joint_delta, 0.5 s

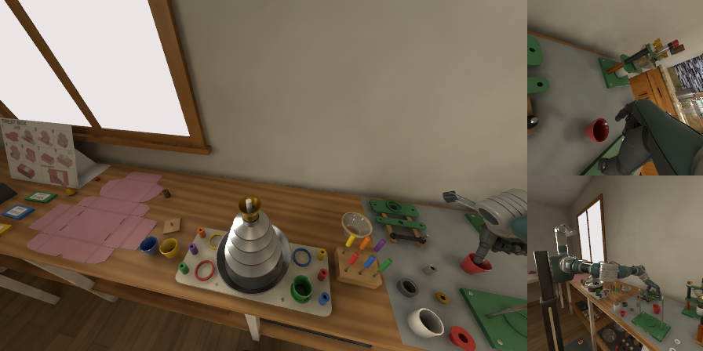R joints 80 73 -90 84 49 -82 66, 509 -553 105, -28 -15 -95, 57 -82 -3, 48, tips 15 4 124, 15 89 125, 6 44 74, -10 40 66, -21 39 59. Torso joints 677. Base. Camera 135 14 606, 73 18 -66, 23 -97 0

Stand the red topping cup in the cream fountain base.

R547463382436507545545500t500499500i500500500m500501499r500500500l500500499 T504
